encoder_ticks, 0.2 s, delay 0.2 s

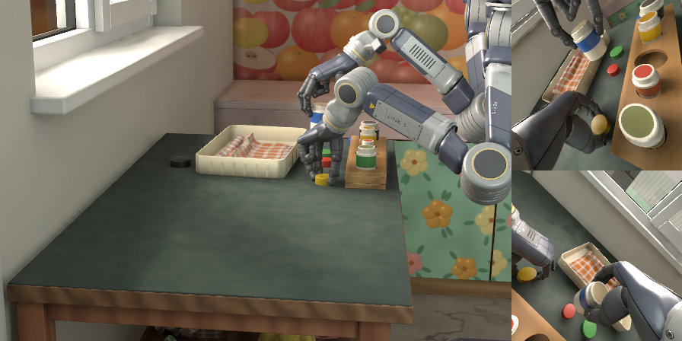R joints -79 50 54 109 -43 -87 -11, 463 26 904, 11 2 -99, 97 20 11, 45, tips 15 15 125, 24 75 125, 6 76 125, -10 43 56, -22 42 51. L joints 65 42 -74 107 58 -79 -22, 449 176 795, 0 0 -100, -66 75 0, 32, tips 15 -23 125, 24 -70 126, 6 -69 125, -10 -43 56, -22 -42 51. Torso joints 481. Base. Camera 368 1914 1278, 12 -96 -26, -99 -13 0
1153,2612,2660,3288,1561,1060,1923,45,15,15,125,24,75,125,6,76,125,-10,43,56,-22,42,51,2792,2523,1201,3266,2712,1152,1795,32,15,-23,125,24,-70,126,6,-69,125,-10,-43,56,-22,-42,51,481,0,0,2048

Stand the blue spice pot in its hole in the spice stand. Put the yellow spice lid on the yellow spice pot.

1017,2545,2660,3384,1518,1015,1999,31,16,37,121,23,65,123,6,65,123,-11,43,56,-21,42,51,2793,2522,1200,3266,2711,1153,1794,17,17,-34,123,24,-65,124,6,-64,123,-11,-43,56,-22,-42,51,481,0,0,2048
